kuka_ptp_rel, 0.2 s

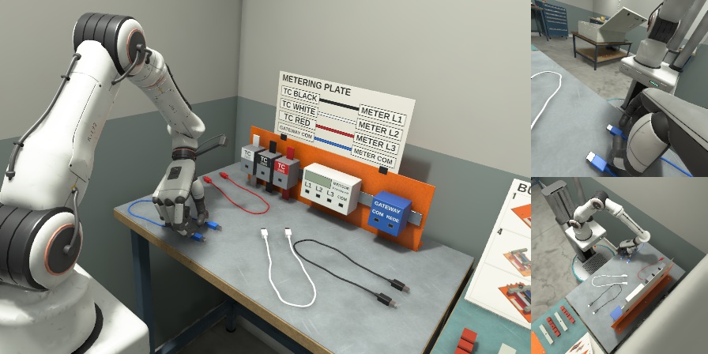R joints -27 38 94 -45 107 165, 487 117 19, 11 -32 -94, -94 -33 1, 9, tips 24 45 155, 25 89 157, 9 62 105, -14 57 94, -31 55 85. Torso joints 512. Base. Camera -101 -543 596, 72 55 -42, 63 -77 8

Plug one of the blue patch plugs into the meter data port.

PTP_REL {A1 0.03, A2 -0.14, A3 0.21, A4 0.02, A5 -0.09, A6 0.02}
